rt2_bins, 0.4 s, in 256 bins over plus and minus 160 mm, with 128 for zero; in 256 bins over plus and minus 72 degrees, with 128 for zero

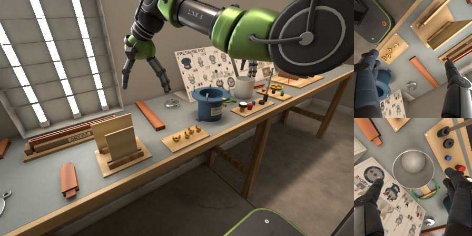R 563 -323 157, 0 0 -100, -87 50 0, 122, tips 0 -70 146, 12 69 147, -12 69 147. L 462 336 243, 0 0 -100, 74 67 0, 126, tips 0 75 145, 12 -74 147, -12 -74 147. Base. Camera -40 537 428, 73 -46 -50, -55 -83 -4

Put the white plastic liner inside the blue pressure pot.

0 127 128 95 128 128 128 7 128 128 128 128 128 128 128 128 128 128 128 128 128 128 128 0 128 128 128 128 128 128 128 128 128 128 128 128
